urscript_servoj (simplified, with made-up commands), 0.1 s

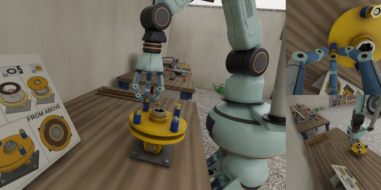R joints -37 17 114 -7 44 -58, 332 260 976, -1 0 -100, -16 99 0, 24, tips 0 -20 146, 17 10 146, -18 10 147. Torso joints 279. Base. Camera 230 812 1145, 20 -94 -28, -97 -24 11
servoj([-0.6520, 0.2920, 1.9918, -0.1135, 0.7629, -1.0050])
rq_move(211)
set_thumb([0.000, -0.020, 0.146])
set_index([0.017, 0.010, 0.146])
set_middle([-0.018, 0.010, 0.147])
set_torso([0.279])
set_base([0.000, 0.000, 0.0000])

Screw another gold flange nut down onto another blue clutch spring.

servoj([-0.6544, 0.2927, 1.9912, -0.1204, 0.7638, -1.4948])
rq_move(212)
set_base([0.000, 0.000, -0.0001])
